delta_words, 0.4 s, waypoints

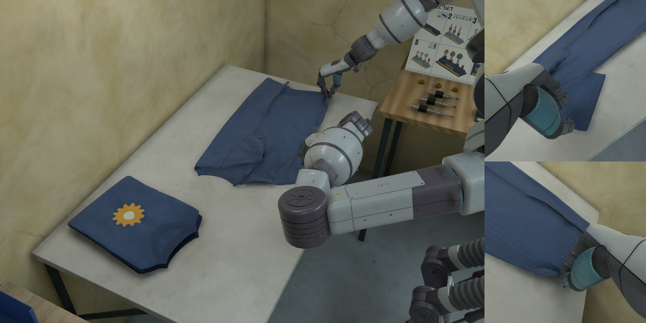R 352 1150 1747, -1 100 0, -92 -1 39, 0, tips 21 48 154, 25 66 155, 6 64 154. L 249 1124 1261, 0 100 0, 81 0 -59, 28, tips 21 -34 153, 30 -83 155, 6 -83 155. Base. Camera 1989, -1 66 75, 100 1 0

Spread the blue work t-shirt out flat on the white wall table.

R right 0 open 1t504533486i504479491m501492496 L right 19 down 21 away 1 tipaway 0 open 1t500500500i500501500m500500500 B500500500
